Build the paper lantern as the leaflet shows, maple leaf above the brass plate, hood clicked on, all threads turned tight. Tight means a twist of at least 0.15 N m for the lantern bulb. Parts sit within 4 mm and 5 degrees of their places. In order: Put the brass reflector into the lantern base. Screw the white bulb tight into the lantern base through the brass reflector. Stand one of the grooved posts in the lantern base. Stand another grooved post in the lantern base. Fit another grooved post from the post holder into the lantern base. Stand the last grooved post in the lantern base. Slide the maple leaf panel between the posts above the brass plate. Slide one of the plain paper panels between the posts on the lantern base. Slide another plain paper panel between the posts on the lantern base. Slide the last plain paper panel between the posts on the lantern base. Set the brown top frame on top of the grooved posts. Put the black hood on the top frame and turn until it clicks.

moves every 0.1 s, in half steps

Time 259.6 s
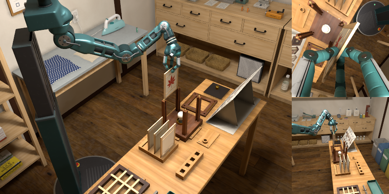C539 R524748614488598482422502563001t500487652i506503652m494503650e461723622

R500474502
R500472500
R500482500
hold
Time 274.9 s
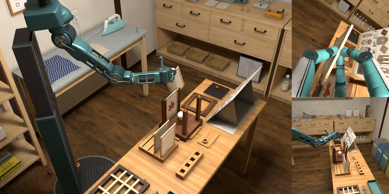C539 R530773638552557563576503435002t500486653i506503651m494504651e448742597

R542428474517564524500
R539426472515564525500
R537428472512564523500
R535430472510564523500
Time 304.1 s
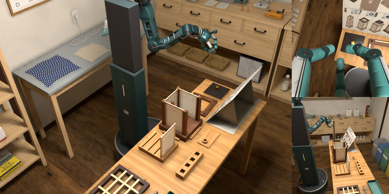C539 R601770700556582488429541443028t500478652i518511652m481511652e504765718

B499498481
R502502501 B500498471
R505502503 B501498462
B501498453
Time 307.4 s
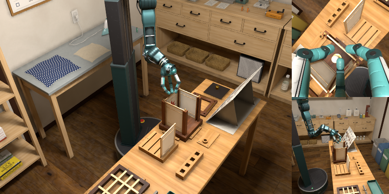C539 R524771592513582445417540539028t500478652i518511652m481511652e497765686

R488520421503512519500
R484526405504516524500
R481530392505518526500
R479532386504520528500
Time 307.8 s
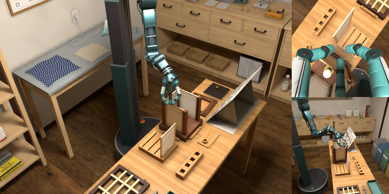C539 R521776572494585448416524549028t500478652i518511652m481511652e500760670

R480536391506520530500
R483540403506518530500
R489542426505514526500
R493542450502512521500
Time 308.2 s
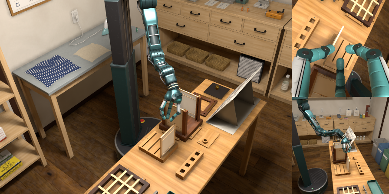C539 R516785552470584454421504561028t500478652i518511652m481511652e506749653

R496536476501506512500
R498524494
R498512501
hold
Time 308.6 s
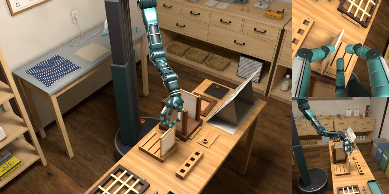C539 R515790549464582456422500563028t500478652i518511652m481511652e507746650

hold
R502500499
R502502499
R502508499
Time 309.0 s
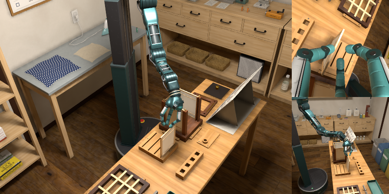C539 R515791549464582456422500563028t500478652i518511652m481511652e507746650

R502514499
R503516498
R503518498
R502522499500502500500
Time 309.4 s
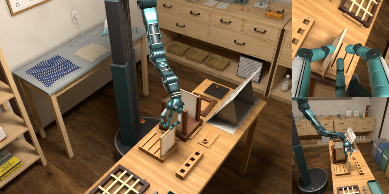C539 R516794548464582456422500563028t500478652i518511652m481511652e508746649

R502526499
R502526499
R501524502
R499520503
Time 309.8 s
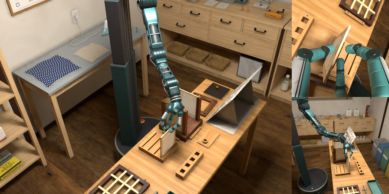C539 R516800548464582456423500564028t500478652i518511652m481511652e508745648

R500516500
R500508500
hold
R500500500
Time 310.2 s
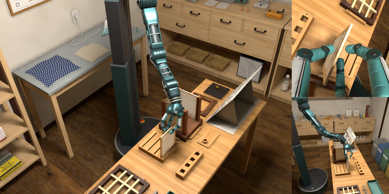C539 R516802548464582456423500564028t500478652i518511652m481511652e508745648

hold
R500500500
Rt500503500i498499500m502499500
Rt500505500i496498500m504497500
Rt500505500
Rt500505500i496498500m505497500
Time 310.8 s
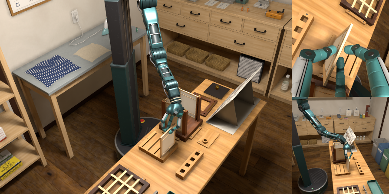C539 R516802548464582456423500564019t500482652i515509652m484509653e508745648

Rt500505500i496498500m505497500
Rt500505500i496498500m505497500
Rt500505500i496498500m505497500
Rt500503500i496497500m505497500
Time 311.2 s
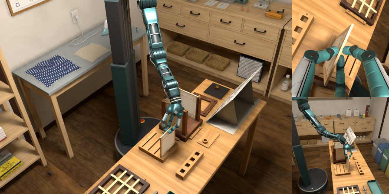C539 R516802548464582456423500564010t500487653i512507653m489507653e508745648

Rt500500499i498499500m506497500
Ri500500499m506496499
Rt500503499i498499499m503498498
Rt500508497i493496496m507496495
Rt500512495i488493494m512493492
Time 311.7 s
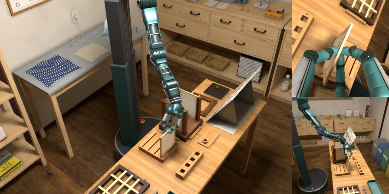C539 R516802548464582456423500564006t500486653i509505652m492505653e508745648

Rt500514494i487492492m515491490
R500496500i489494493m514492491
R500482500i490494494
R500468500m512492492
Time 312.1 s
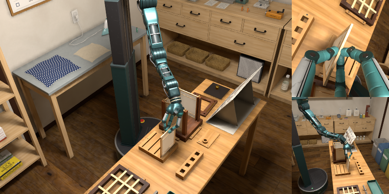C539 R516800548464582456423500563003t500487653i507504651m493504652e508745648

R500460500
R499462503
R499472503
R500482500i489494493
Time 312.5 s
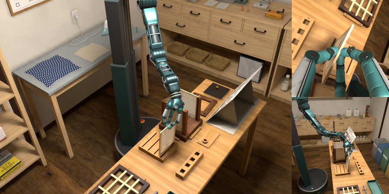C539 R516793548464582456423500563003t500487653i507504651m493504652e508746649

hold
hold
hold
R517480508493502497500
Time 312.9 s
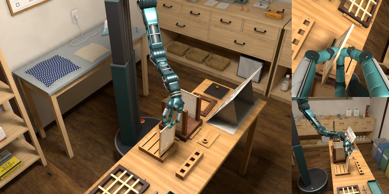C539 R516792548464582456423500564003t500487653i507504651m493504652e508745649

R537458516488504493500
R554436524486504490500
R563422530483504489500
R567410542483504489500
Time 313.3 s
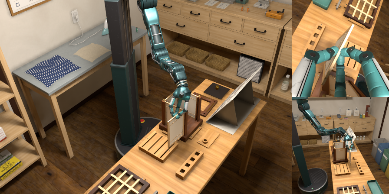C539 R528777553469579447425514565003t500487653i507504651m493504652e511749655

R566406552487502492500
R560404561493498493500
R554408570499494496500
R551410576501492497500
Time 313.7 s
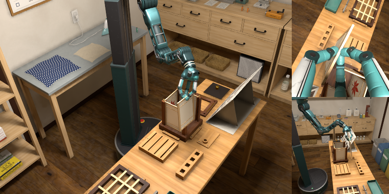C539 R541757567474578443424521562003t500487653i507504651m493504652e517752660

R551412579502492496500
R550420582504492499500
R547432581511494505500
R539462573516498513500
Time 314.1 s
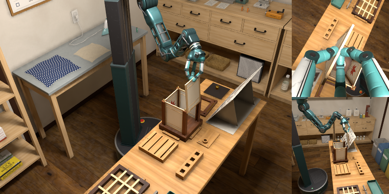C539 R550742583477579444421519559003t500487653i507504651m493504652e525749661

R527488559517500518500
R515510533512500514500
R505518511
R498514501
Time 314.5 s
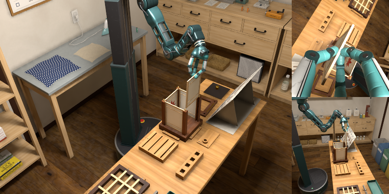C539 R554743591470581450420507560002t500487653i507504651m493504652e530748663

hold
hold
hold
R503506501500498500500
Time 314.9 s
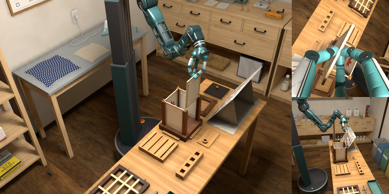C539 R554743591470581450420507560002t500487653i507504651m493504652e530748663

R501510502
R499510503500498500500
R498508501
R500508500
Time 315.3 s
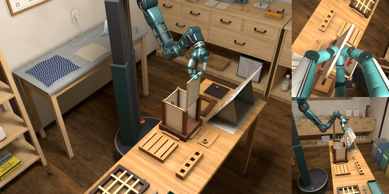C539 R554745591471581450419507559002t500487653i507504651m493504652e529749664

R500508500
R501510502
R500512500
R500512500
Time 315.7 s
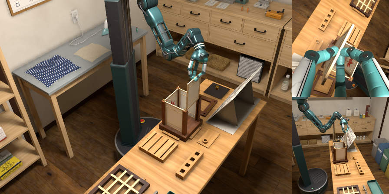C539 R554748591471581450419507559002t500487653i507504651m493504652e528750665

R498512501
R498508501
hold
hold
R502524499
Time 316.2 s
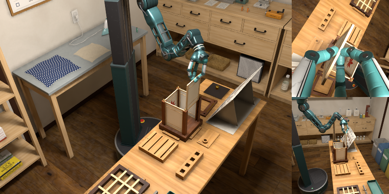C539 R554749591471581450419507559002t500487653i507504651m493504652e527751666

R500552500
R499572503
R501578502
R500582500
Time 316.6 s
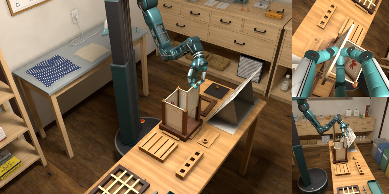C539 R554763591471581450419507559002t500487653i507504651m493504652e522756672

R500584500
R500584500
R500582500
R498574501
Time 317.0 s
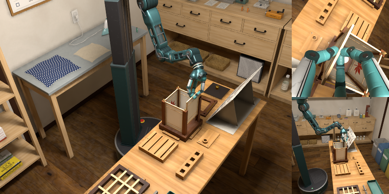C539 R554781591471581450420507559002t500487653i507504651m493504652e517760677

R498564501
R501548502
R501532502
R500520500
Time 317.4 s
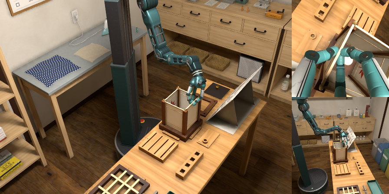C539 R554791591471581450419507559002t500487653i507504651m493504652e515761680

R500516500
R500508500
hold
hold
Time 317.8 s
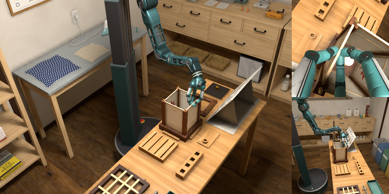C539 R554794591471581450419508559002t500487653i507504651m493504652e515761680

hold
Rt500513493
Rt500508495i495497496m507496495
Rt500498498i505503500m496502499
Rt500492499i512507501m488507500
Rt500491500i513507502m487507501
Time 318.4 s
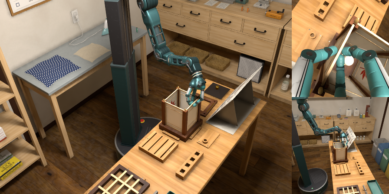C539 R554794591471581450419507559015t500482652i513507651m488507651e515761680

Rm488507501
Rt500497500i504502501m495503501
hold
R500496500t500501500m501500500
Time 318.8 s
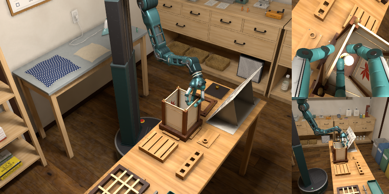C539 R554794591471581450419507559029t500477652i519511652m480512652e515761680

R500474500498498501500
R501454502498494504500
R502454511491478516500
R502468521487462531500
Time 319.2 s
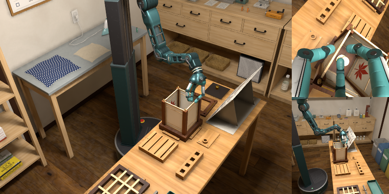C539 R554786593471577443413503549028t500478652i519511652m481511652e515761681

R501476531483452540500
R502476535480446542500
R503480541481444544500
R505486543481446544500
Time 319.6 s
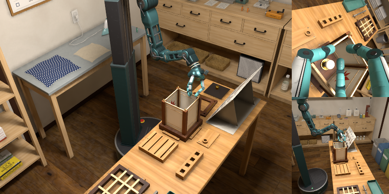C539 R555780600476558422403478513028t500478652i519511652m481511652e509765690

R506492544481446544500
R506498544482444546500
R507504546481444547500
R508510548481446547500
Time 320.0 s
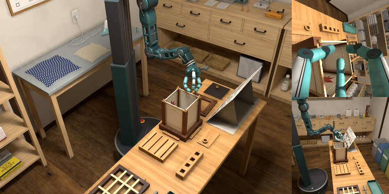C539 R557780610495541409418446481028t500478652i519511652m481511652e500767700

R511514548481446547500
R511518545482446546500
R511522545482446546500
R512524547481446544500
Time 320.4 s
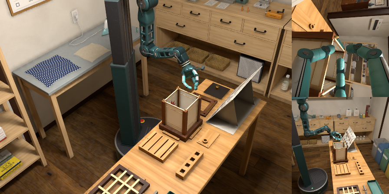C539 R560784620520530407453420464028t500478652i519511652m481511652e491767707

R511526545481444544500
R511528545482444546500
R511528545481446547500
R511530545482446546500
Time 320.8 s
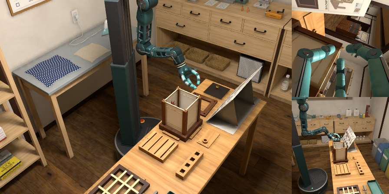C539 R563790630547529417498406466028t500478652i519511652m481511652e485766712

R513532544482444546500
R512532543481444544500
R510532544483444543500
R510532544484444544500
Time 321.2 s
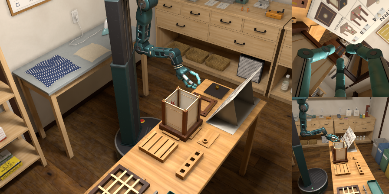C539 R566797640567538437539409486028t500478652i519511652m481511652e482766714

R510532544483442543500
R512534543483442543500
R510534544483442543500
R512532543482442541500
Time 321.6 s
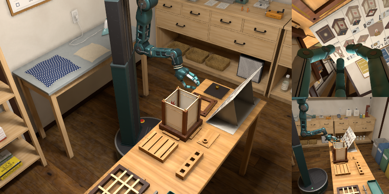C539 R568805650575555462564426521028t500478652i519511652m481511652e482766713

R510534544483442540500
R509534542485442542500
R511532541485440542500
R511534541483440540500
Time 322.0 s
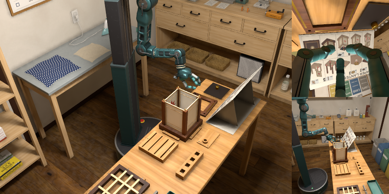C539 R570813660566573486566452558028t500478652i519511652m481511652e485766710

R510534539483440540500
R510534539486440541500
R511534538486442541500
R510534537485442539500
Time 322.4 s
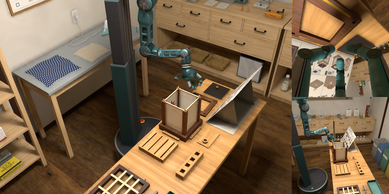C539 R572821669544590501544477587028t500478652i519511652m481511652e491767706

R511536534485440539500
R510536532486440541500
R507536529485442539500
R506534523487446535500
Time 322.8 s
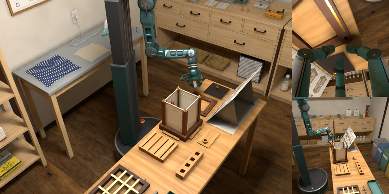C539 R573829675515599504506496600028t500478652i519511652m481511652e499767703

R506528516490454531500
R505522511491466523500
R503522508496480512500
R499522503
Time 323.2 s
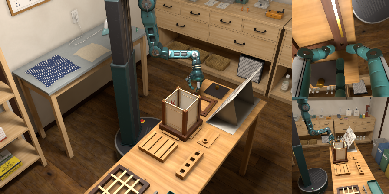C539 R573834678500600500484500599028t500478652i519511652m481511652e505766703

R500514500500500500500
hold
hold
hold
R497508499t500494500i505503500m495503500
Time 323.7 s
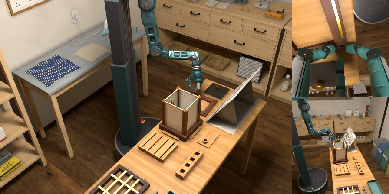C539 R573835678500600500485500599028t500478652i519511652m481511652e506766703

R496518498t500488500i510506500m490506500
R498524497t500486500i512507500m488507500
R499528498t500490500
R500532500
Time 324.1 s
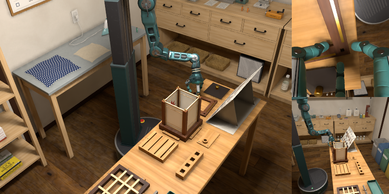C539 R572841677500600500485500599055t500464653i531518652m469518652e506766703

R500534500
R501528502
R500518500
R500508500
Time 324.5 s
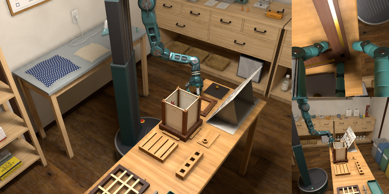C539 R573846677500600500485500599057t500463653i532518652m468518652e508766703

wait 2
R500500500t500503500i498499500m502499500
Rt500505500i496498500m504498500
Rt500505500
Rt500505500i496498500m504498500
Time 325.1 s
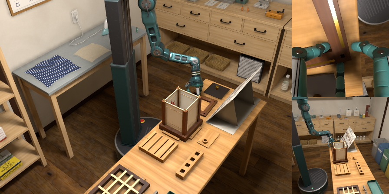C539 R573846677500600500485500599050t500467653i529517652m471517652e508766703

Rt500505500i496498500m504498500
Rt500505500i496498500m504498500
Rt500501500i496498500m504498500
Rt500499500i496498500m499500500
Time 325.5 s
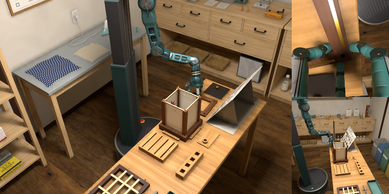C539 R572846677500600500485500599042t500471653i525514653m474515652e508766703

Rt500505498i495497498m505497498
Rt500514495i485492494m515491494
Rt500522491i477486488m525486488
Rt500523490i474485485m526485486
R500496500
R500478500
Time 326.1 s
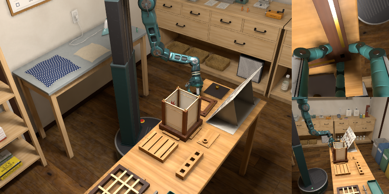C539 R573846677500600500485500599037t500473652i523513652m476514652e508766703

R500462500t500519492i478487488m521487489
R500464500t500515494i483490492m516490493
R500474500
R500486500t500518493i481488491m519488491
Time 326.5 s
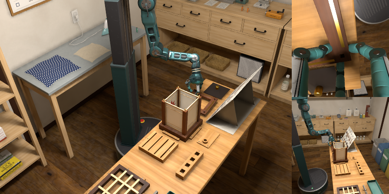C539 R573840677500600501485499599038t500473652i523513652m477514651e506766703

Rt500520491i478487488m521487489
Rt500522490i476485486m524485487
R500498500497500499500m524485487
Ri476485487m524485487
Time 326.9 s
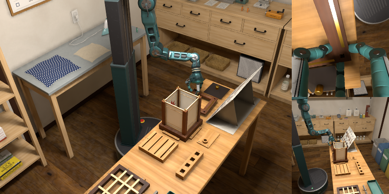C539 R573839677500600500485500599037t500473652i523513651m477513651e506766703

Ri476485487m523485487
R499494498498498501500
R498472494496492501500
R495444489492486503500
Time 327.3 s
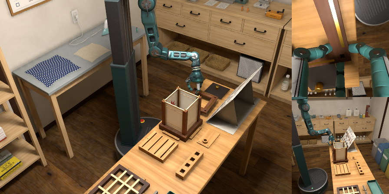C539 R572835676500600498481501598037t500473652i523513651m477513651e505767703

R492414484489478505500
R488394479484474506500i476485487m523485488
R485380474484472506500i476485487m523485488
R483376468484474506500i477485487m523485488
